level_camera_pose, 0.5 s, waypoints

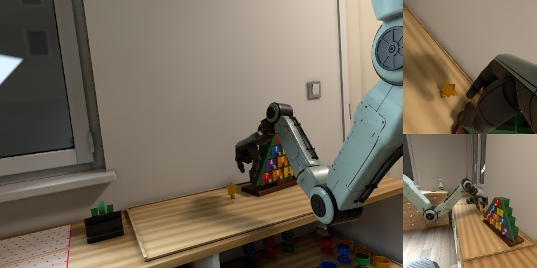R 153 267 1054, -5 99 14, -64 -14 75, 16, tips 20 31 149, 20 80 150, 8 52 90, -13 48 80. Base. Camera 391, -1 10 99, 100 10 0
R538567513495599514436486575016t500500500i500500500m500500500r500500500 B500500500

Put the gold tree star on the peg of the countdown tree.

R522571521500600501459500591016i500501500
